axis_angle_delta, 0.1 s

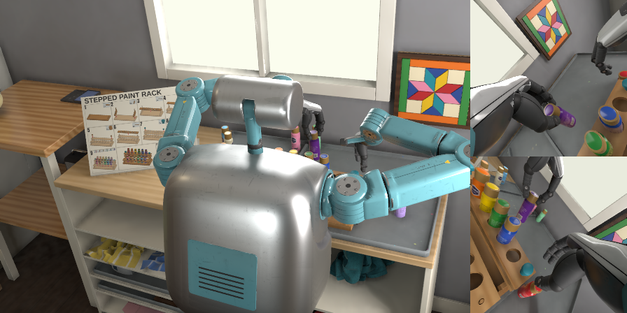R 475 -189 179, 2 1 -100, 93 36 3, 39, tips 15 20 125, 24 74 125, 7 74 126. L 535 -17 220, -1 -8 -100, -93 35 -2, 21, tips 15 -28 124, 24 -64 126, 6 -65 125. Base. Camera -887 -479 1082, 75 40 -53, 41 -91 -10

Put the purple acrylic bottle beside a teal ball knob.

right position: 0.5 -2.7 -2.8; rotation: -0.06 0.18 0.98 6.9; thumb: 0.0 0.0 0.0; index: 0.0 0.0 0.0; middle: 0.0 0.0 0.0
left position: -1.6 -5.1 1.2; rotation: -0.98 -0.09 0.16 2.6; gripper: 0.6; thumb: 0.1 -1.1 -0.3; index: -0.1 0.7 -0.2; middle: 0.0 0.4 -0.2
base: 0.0 0.0 0.0
